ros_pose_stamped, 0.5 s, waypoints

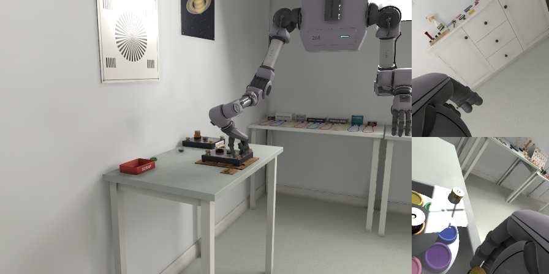R 331 -351 60, 0 0 -100, -77 64 0, 17, tips 15 31 124, 22 62 125, 5 63 125, -11 41 64, -27 38 58. L 310 280 215, 0 0 -100, -100 0 0, 96, tips 15 12 123, 26 -105 124, 5 -107 125, -16 -106 122, -40 -102 103. Base. Camera 1770 181 434, -88 -43 -19, -43 90 0
right_pose: {position: {x: 0.3307, y: -0.3509, z: 0.0599}, orientation: {x: 0.424, y: -0.906, z: -0.001, w: 0.002}}
right_gripper: {position: 0.0169}
right_thumb: {thumb_x: 0.0150, thumb_y: 0.0306, thumb_z: 0.1244}
right_index: {index_x: 0.0218, index_y: 0.0618, index_z: 0.1253}
right_middle: {middle_x: 0.0050, middle_y: 0.0631, middle_z: 0.1252}
right_ring: {ring_x: -0.0114, ring_y: 0.0406, ring_z: 0.0644}
right_little: {little_x: -0.0270, little_y: 0.0375, little_z: 0.0583}
left_pose: {position: {x: 0.3100, y: 0.2797, z: 0.2147}, orientation: {x: -0.707, y: 0.707, z: 0.000, w: 0.000}}
left_gripper: {position: 0.0960}
left_thumb: {thumb_x: 0.0150, thumb_y: 0.0121, thumb_z: 0.1230}
left_index: {index_x: 0.0259, index_y: -0.1054, index_z: 0.1244}
left_middle: {middle_x: 0.0050, middle_y: -0.1067, middle_z: 0.1250}
left_ring: {ring_x: -0.0161, ring_y: -0.1062, ring_z: 0.1217}
left_little: {little_x: -0.0397, little_y: -0.1020, little_z: 0.1032}
base: {forward: 0.0000, left: 0.0000, turn_left: 0.000}

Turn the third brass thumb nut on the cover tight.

right_pose: {position: {x: 0.3296, y: -0.3488, z: 0.0592}, orientation: {x: 0.008, y: -1.000, z: 0.000, w: 0.000}}
right_gripper: {position: 0.0013}
right_thumb: {thumb_x: 0.0157, thumb_y: 0.0424, thumb_z: 0.1214}
right_index: {index_x: 0.0218, index_y: 0.0576, index_z: 0.1238}
right_middle: {middle_x: 0.0050, middle_y: 0.0577, middle_z: 0.1232}
right_ring: {ring_x: -0.0114, ring_y: 0.0411, ring_z: 0.0589}
right_little: {little_x: -0.0271, little_y: 0.0375, little_z: 0.0547}
left_pose: {position: {x: 0.3097, y: 0.2800, z: 0.2147}, orientation: {x: -0.707, y: 0.707, z: 0.000, w: 0.000}}
left_thumb: {thumb_x: 0.0150, thumb_y: 0.0120, thumb_z: 0.1231}
left_middle: {middle_x: 0.0050, middle_y: -0.1065, middle_z: 0.1251}
left_ring: {ring_x: -0.0161, ring_y: -0.1063, ring_z: 0.1217}
base: {forward: 0.0000, left: -0.0001, turn_left: 0.000}
